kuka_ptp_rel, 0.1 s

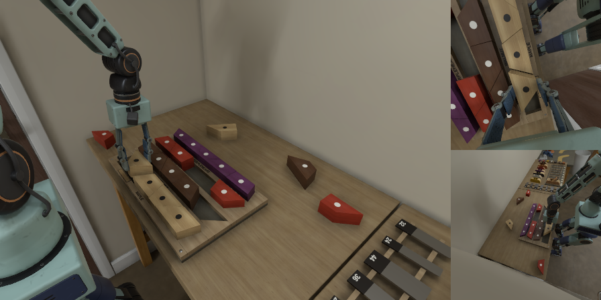R joints -56 21 -24 128 19 40 108, 305 213 85, -10 1 -99, -99 0 10, 54. Torso joints 383. Base. Camera 137 -432 537, 50 65 -57, 78 -62 -3

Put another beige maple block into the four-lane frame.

PTP_REL {A1 0.13, A2 0.14, A3 0.07, A4 0.14, A5 0.18, A6 -0.25, A7 -0.25}
GRIP(45.0)
